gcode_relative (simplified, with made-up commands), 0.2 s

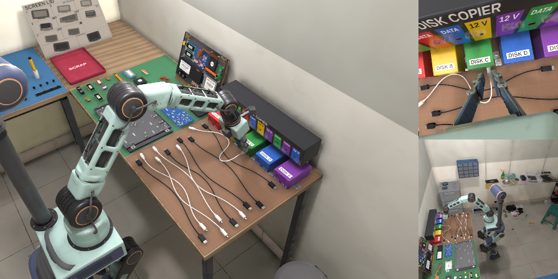R 671 -19 75, 34 3 -94, 10 -100 0, 21. Base. Camera -32 -771 1082, 42 59 -69, 80 -59 -1

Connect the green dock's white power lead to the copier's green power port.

G91 G1 X-5.1 Y11.9 Z7.8 A-0.1 B-0.1 C7.6 S21.5
